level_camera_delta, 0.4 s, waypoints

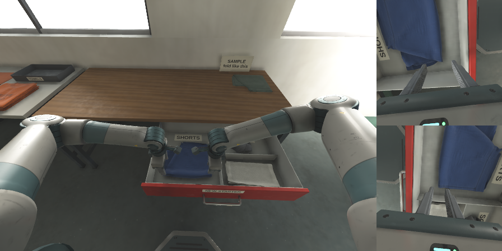R 111 660 335, 0 100 9, 4 -9 100, 32. L -123 662 350, 1 99 10, -4 11 -99, 72. Base. Head 2 46. Camera 1445, 0 72 69, 100 0 0

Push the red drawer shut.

R528479433491500500500 L470463491 B500500500 E501500
